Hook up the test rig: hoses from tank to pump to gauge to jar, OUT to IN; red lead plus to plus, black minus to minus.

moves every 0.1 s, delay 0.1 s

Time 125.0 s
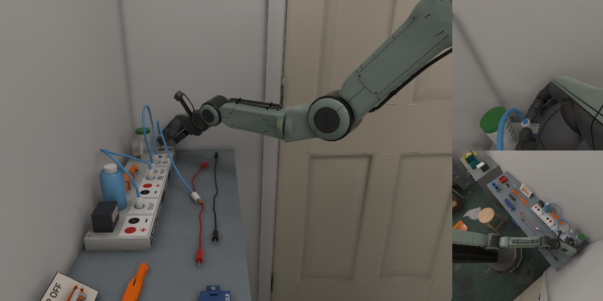C522 R444602527422563499501504600002t523540629i525569631m508554575r486552567e559557445

Rt502513492i501488493m500501498
Rt503510495i499490495m500501499
Ri497490494
Ri501491495m500499501r500499501
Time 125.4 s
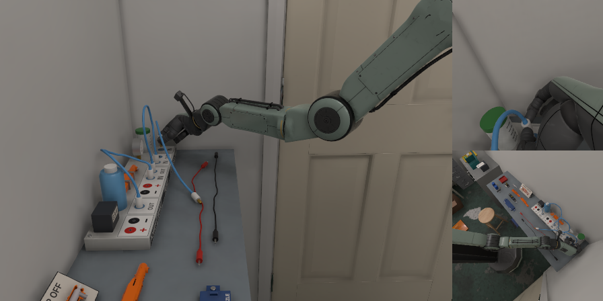C522 R444602526422563499501504600003t523540629i525569631m508555574r486553566e559557445

hold
hold
hold
hold
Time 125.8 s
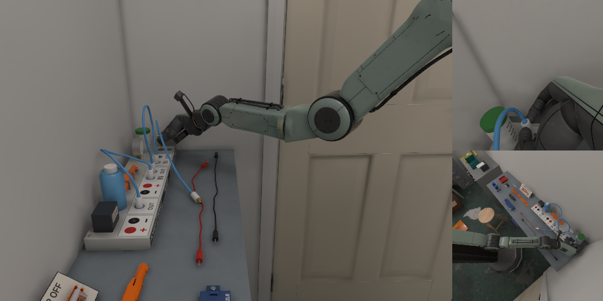C522 R444602526422563499501504600003t524540629i524569630m508554575r486552567e559557445

hold
hold
Rt501511494m500500501
hold
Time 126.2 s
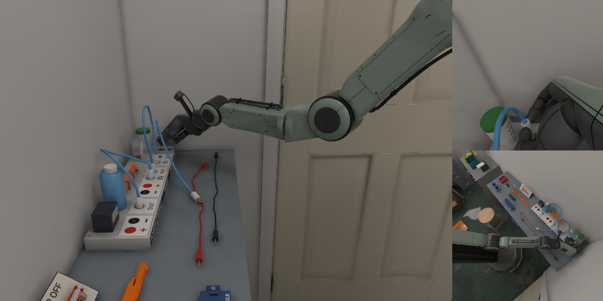C522 R444602526422563499501504600003t524540629i524569630m508554575r486552567e559557445

hold
hold
hold
hold
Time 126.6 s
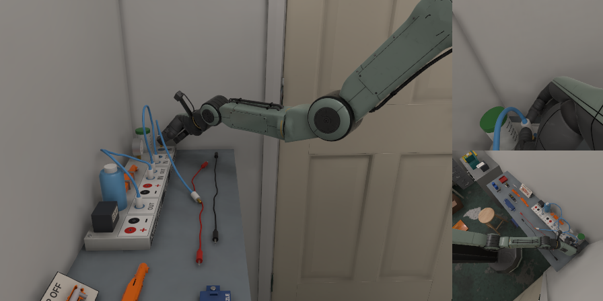C522 R444602526422563499501504600003t524539629i524569630m508554576r486552567e559557445

hold
R500501501504500503500
R501501501507500506500
R502502500508500507500t500512493i502490495
